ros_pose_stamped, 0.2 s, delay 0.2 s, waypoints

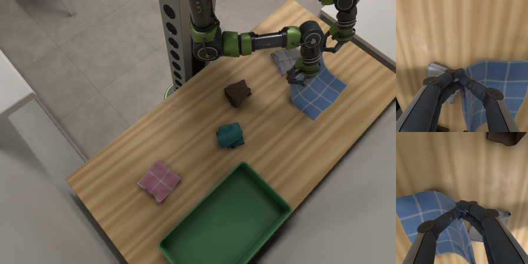R 430 16 866, -13 3 -99, -97 19 14, 0, tips 0 -8 145, 12 2 147, -12 3 148. L 453 229 879, -14 3 -99, 96 -25 -14, 0, tips 0 3 144, 12 -3 146, -12 -1 146. Base. Camera 454 -661 1750, -20 26 -94, 78 63 1
right_pose: {position: {x: 0.4299, y: 0.0163, z: 0.8660}, orientation: {x: 0.632, y: -0.772, z: -0.054, w: 0.043}}
right_gripper: {position: 0.0000}
right_thumb: {thumb_x: 0.0000, thumb_y: -0.0083, thumb_z: 0.1451}
right_index: {index_x: 0.0115, index_y: 0.0017, index_z: 0.1470}
right_middle: {middle_x: -0.0115, middle_y: 0.0034, middle_z: 0.1476}
left_pose: {position: {x: 0.4532, y: 0.2287, z: 0.8788}, orientation: {x: -0.788, y: -0.611, z: 0.044, w: 0.055}}
left_gripper: {position: 0.0000}
left_thumb: {thumb_x: 0.0000, thumb_y: 0.0026, thumb_z: 0.1437}
left_index: {index_x: 0.0115, index_y: -0.0033, index_z: 0.1464}
left_middle: {middle_x: -0.0115, middle_y: -0.0005, middle_z: 0.1455}
base: {forward: 0.0000, left: 0.0000, turn_left: 0.000}

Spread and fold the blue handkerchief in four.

right_pose: {position: {x: 0.4199, y: 0.0158, z: 0.8665}, orientation: {x: 0.632, y: -0.772, z: -0.054, w: 0.044}}
right_gripper: {position: 0.0006}
right_thumb: {thumb_x: 0.0000, thumb_y: 0.0166, thumb_z: 0.1298}
right_index: {index_x: 0.0115, index_y: -0.0195, index_z: 0.1346}
right_middle: {middle_x: -0.0115, middle_y: -0.0200, middle_z: 0.1348}
left_pose: {position: {x: 0.4440, y: 0.2287, z: 0.8792}, orientation: {x: -0.788, y: -0.611, z: 0.044, w: 0.056}}
left_gripper: {position: 0.0003}
left_thumb: {thumb_x: 0.0000, thumb_y: -0.0189, thumb_z: 0.1303}
left_index: {index_x: 0.0115, index_y: 0.0149, index_z: 0.1363}
left_middle: {middle_x: -0.0115, middle_y: 0.0158, middle_z: 0.1363}
base: {forward: 0.0002, left: 0.0002, turn_left: -0.001}
